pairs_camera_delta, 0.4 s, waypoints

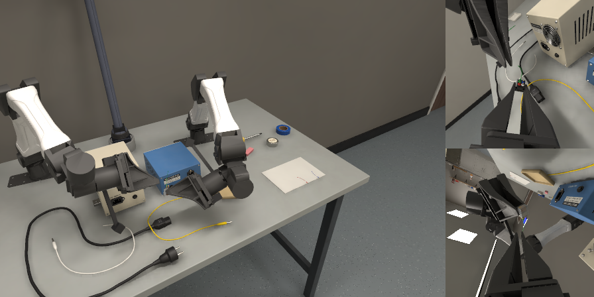R -182 90 799, 83 -21 52, -50 13 85, 7. L -144 116 825, -85 52 -4, 3 13 99, 16. Camera 680, 0 -83 -56

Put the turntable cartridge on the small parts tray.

R: position x=-46 y=+7 z=-50 rotation rx=+0.3 ry=-0.6 rz=+0.6 | L: position x=+4 y=+8 z=+14 rotation rx=+4.4 ry=+2.9 rz=-8.6 grip=-3
